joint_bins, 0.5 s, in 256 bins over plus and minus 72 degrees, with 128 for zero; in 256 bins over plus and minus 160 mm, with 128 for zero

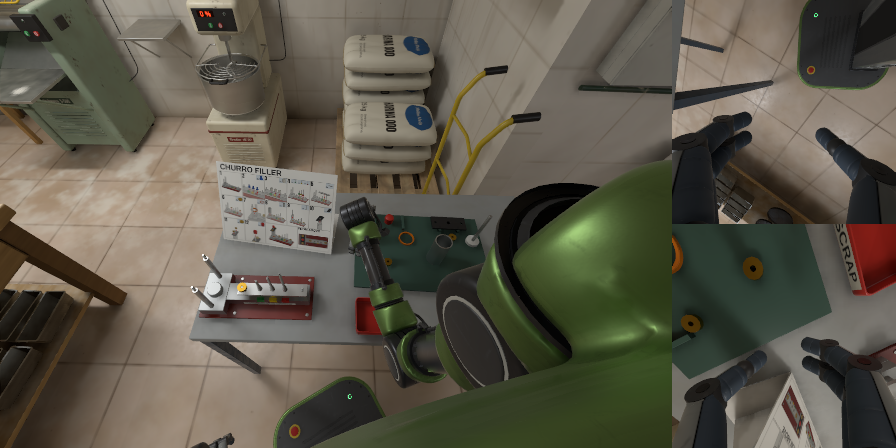R joints 10 1 106 -24 -79 -140, 486 -331 934, -6 5 -100, -62 78 8, 37, tips 0 -28 145, 12 27 146, -12 27 147. L joints -5 -51 133 0 -106 0, 139 216 893, 27 -2 -96, -96 7 -27, 70, tips 0 44 145, 12 -43 147, -12 -43 147. Torso joints 735. Base. Head -28 54. Camera 95 -35 1731, 51 -27 -81, -47 -88 0

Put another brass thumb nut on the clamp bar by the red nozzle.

151 121 126 145 147 100 75 128 128 128 128 128 128 128 128 128 128 128 128 128 128 128 142 128 128 128 128 128 128 128 128 128 128 128 128 128 128 128
